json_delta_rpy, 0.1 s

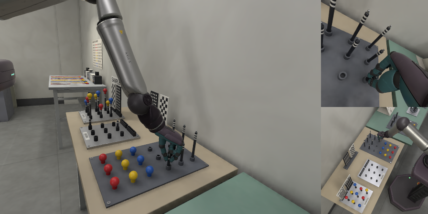R 625 -103 876, 0 0 -100, 98 -19 0, 0, tips 14 37 125, 24 51 126, 6 54 126, -9 40 61, -21 40 55. Base. Camera 369 -553 1208, 40 87 -27, 91 -40 8

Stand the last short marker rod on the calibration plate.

{"arm": {"position": {"x": 0.0, "y": 0.1, "z": 5.2}}}
